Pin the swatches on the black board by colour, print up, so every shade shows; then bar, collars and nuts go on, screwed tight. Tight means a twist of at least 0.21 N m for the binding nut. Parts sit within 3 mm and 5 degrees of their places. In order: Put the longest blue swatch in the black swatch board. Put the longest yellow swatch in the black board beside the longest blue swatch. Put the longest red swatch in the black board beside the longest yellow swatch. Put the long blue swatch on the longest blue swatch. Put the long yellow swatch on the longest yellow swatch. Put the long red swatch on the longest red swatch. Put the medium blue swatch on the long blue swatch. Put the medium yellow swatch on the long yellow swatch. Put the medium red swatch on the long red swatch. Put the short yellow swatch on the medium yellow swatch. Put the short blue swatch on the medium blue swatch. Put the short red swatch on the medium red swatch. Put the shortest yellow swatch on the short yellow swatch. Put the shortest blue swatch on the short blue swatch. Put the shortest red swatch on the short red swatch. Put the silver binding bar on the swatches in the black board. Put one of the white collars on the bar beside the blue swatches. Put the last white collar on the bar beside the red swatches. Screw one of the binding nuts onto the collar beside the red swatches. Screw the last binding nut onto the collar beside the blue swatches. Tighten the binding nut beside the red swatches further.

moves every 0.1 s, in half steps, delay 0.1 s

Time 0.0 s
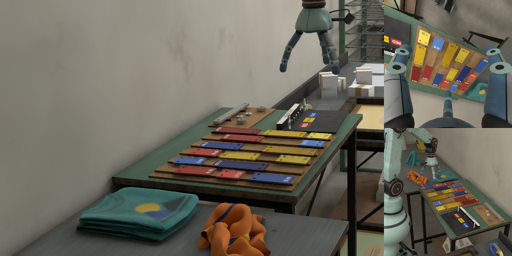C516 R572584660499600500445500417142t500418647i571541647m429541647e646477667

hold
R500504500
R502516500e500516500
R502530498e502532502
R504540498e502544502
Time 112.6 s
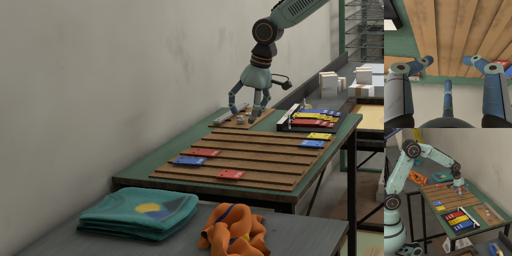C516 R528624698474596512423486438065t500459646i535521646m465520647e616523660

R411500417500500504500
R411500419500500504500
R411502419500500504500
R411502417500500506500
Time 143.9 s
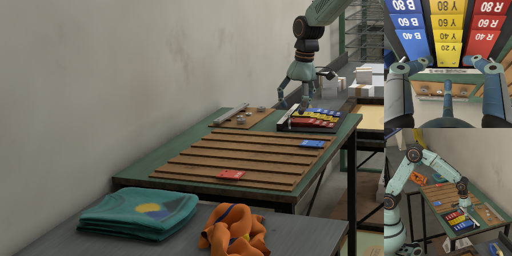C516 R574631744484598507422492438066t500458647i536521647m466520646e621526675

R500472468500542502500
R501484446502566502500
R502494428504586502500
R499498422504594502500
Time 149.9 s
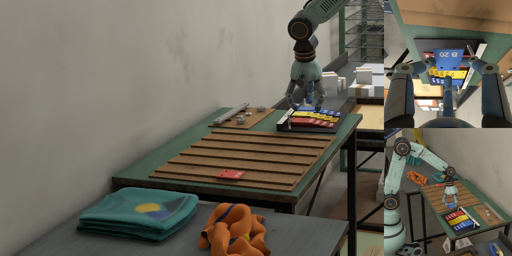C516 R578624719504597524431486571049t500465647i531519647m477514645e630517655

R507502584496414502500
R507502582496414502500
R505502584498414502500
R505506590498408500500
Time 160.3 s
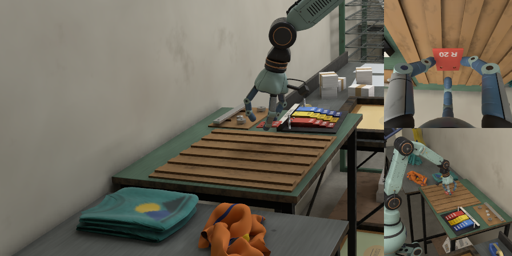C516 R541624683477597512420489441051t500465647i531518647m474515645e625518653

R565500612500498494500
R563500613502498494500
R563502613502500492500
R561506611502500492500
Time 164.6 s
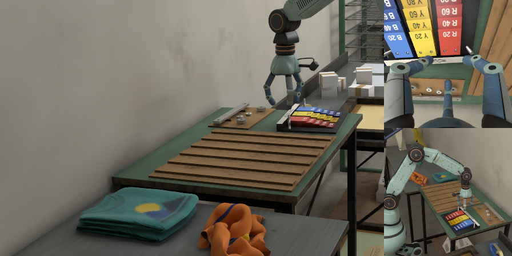C516 R563625734499600501417500445066t500459647i535521647m465521647e616527673

hold
hold
Rt500498501i502501500m498501500
Rt500488503i510506502m490506502
Rt500474503i523513503m477513503
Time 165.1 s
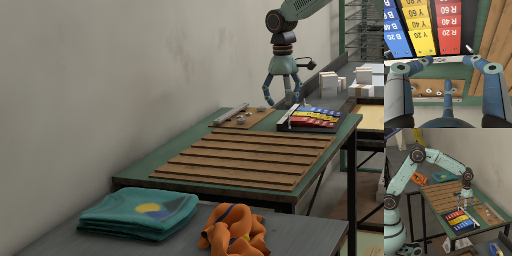C516 R562625734500600500416500445066t500458647i536521647m465521647e615528674

Rt500468500i530517500m470517500
Rt500473497i525514497m475514497
Rt500484497
hold
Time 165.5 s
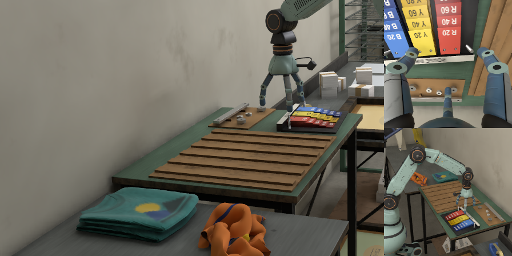C516 R563625734500600500417500445134t500425648i565538649m435537649e615528674

hold
hold
R494500500498502500500t500513500i490494500m510494500
R482500499498506500500
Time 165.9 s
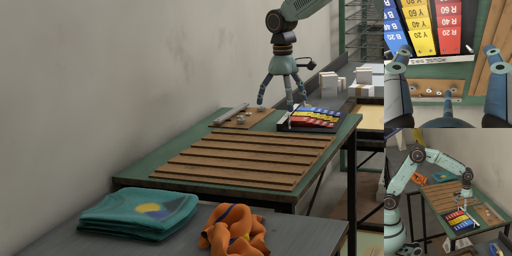C516 R562625734500600500417500445142t500418647i571541647m430541647e615528674

R458500498494514498500t500510499i491495499m509495499
R434500496488522499500t500506499i491495499m509495499
R410502495484530501500t500505500i490495500m510494500
R393502494482536503500t500505500i489494500m511494500
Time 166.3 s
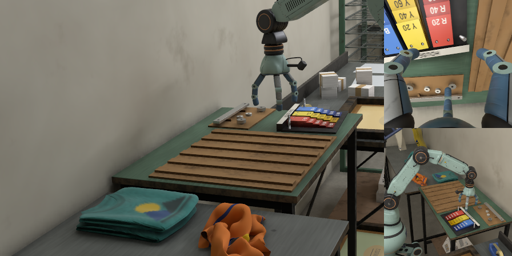C516 R554625733500600495411498454118t500432647i558533647m442533646e610533678

R387502494480536505500t500506500i489494500m511494500
R385506495480536507500t500508500i490494500m511494500
R395516494482536507500t500508500i490494499m511494499
R405524493484532507500t500509500i490494495m510494494
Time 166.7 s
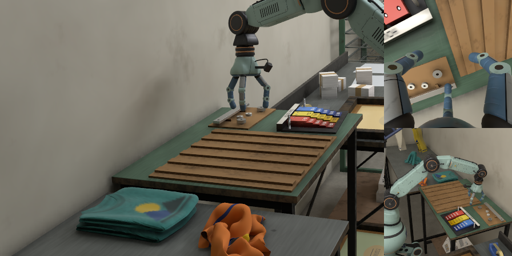C516 R530625732495598482402491480092t500440647i545526647m456526646e597548686

R432532496488522507500t500509500i490494491m510494490
R458536496494514506500t500509500i488493488m511494488
R482530499498508504500t500511496i490494491m510494492
R494520500t500512492i496498495m504498496
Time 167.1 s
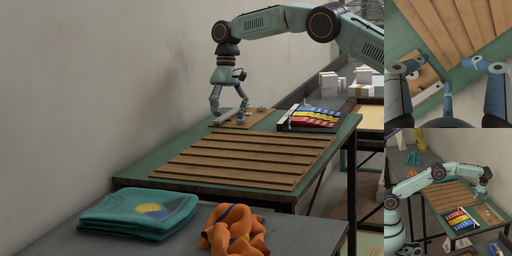C516 R514632730487596475401487499063t500452647i531518638m470517637e588562691

Rt500512488i498499498m502498498
R500502500500500502500t500512490i497498500m502499500
Rt500509495i499499499m501499499
Rt500503502i492495496m509495496
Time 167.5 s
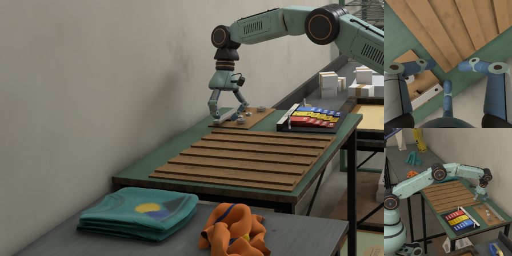C516 R513634730486596475401486500044t500468635i525515633m475514633e588563691

Rt500494504i499499500m501499500
Rt500499498
Rt500502496m497502502
Rt500504497i501501501
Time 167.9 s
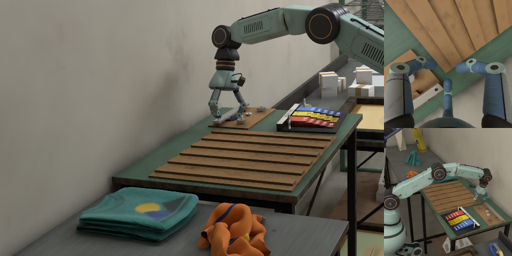C516 R513634730486596475401485500039t500468636i522512632m478512632e588563691

Rt500503499
hold
hold
B501495500
B503487500
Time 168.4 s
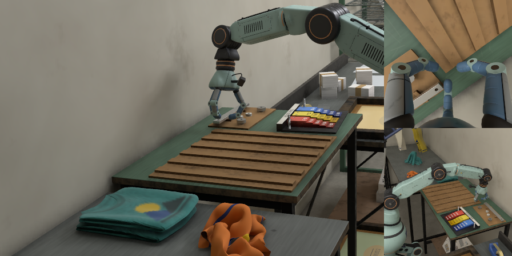C516 R513634730486596475401485500037t500473633i523513633m477513633e588563691

B505480500
B505479500
B504484500
R500500498
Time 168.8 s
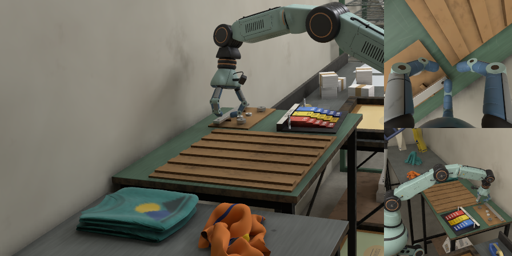C516 R515634738486596475401485500037t500473633i523513633m477513633e590563698

B500499500
B500500500
B500498500
B500497500
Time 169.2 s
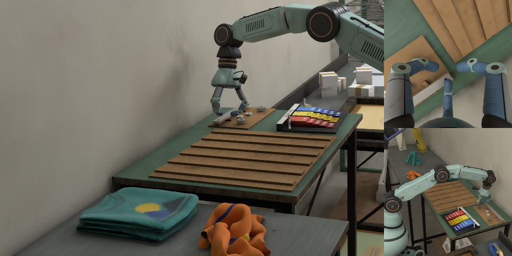C516 R515634739486596475401485500037t500473633i523513633m477513633e590563700

B501496500
B501495500
B501494500
B502493500
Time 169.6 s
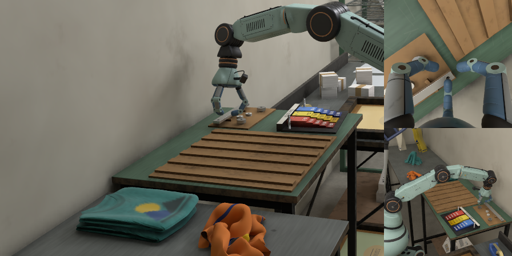C516 R516634741486596475401485500037t500473633i523513633m477513633e591563702

B502493500
B502493500
B502492500
B502491500
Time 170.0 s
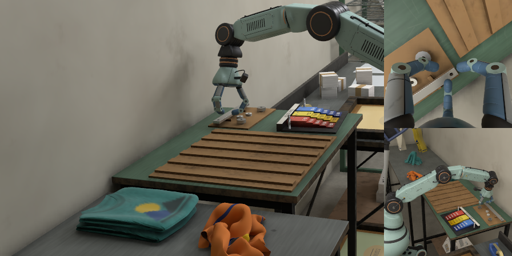C516 R517634744486596475401485500037t500473633i523513633m477513633e592563705

B502490500
B502490500
B502490500
B502490500
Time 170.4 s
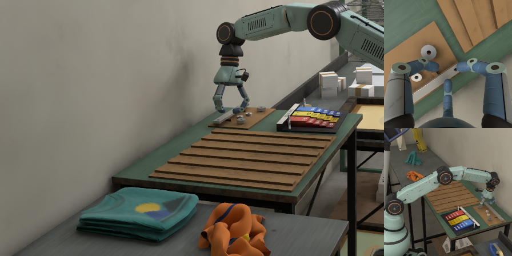C516 R518634748486596475401485500037t500473633i523513633m477513633e593563709

B502490500
B503490500
B503490500
B502490500
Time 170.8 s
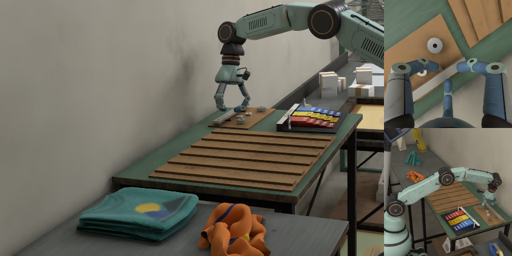C516 R519634753486596475401485500037t500473633i523513633m477513633e594563714

B502490500
B502490500
B502490500
B502491500
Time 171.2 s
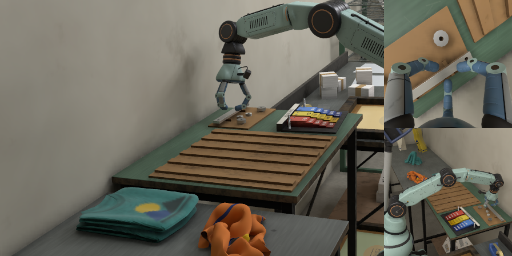C516 R520634757486596475401485500037t500473633i523513633m477513633e595563718

B502491500
B502492500
B502492500
B502493500
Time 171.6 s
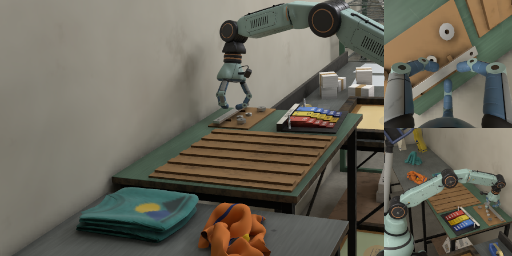C516 R521634761486596475401485500037t500473633i523513633m477513633e596563722

B502494500
B501495500
B501496500
B501496500
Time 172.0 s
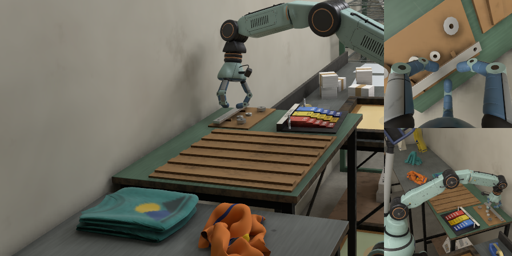C516 R521634764486596475401485500037t500473633i523513633m477513633e597563725

B501497500
hold
B500499500
hold
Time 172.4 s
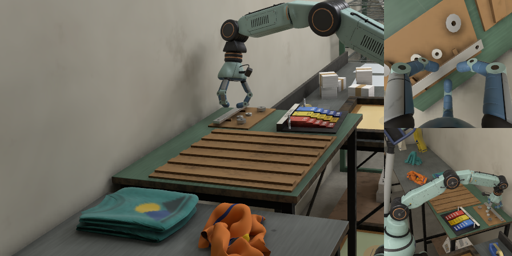C516 R522634765486596475401485500037t500473633i523513633m477513633e597563726

hold
hold
hold
hold
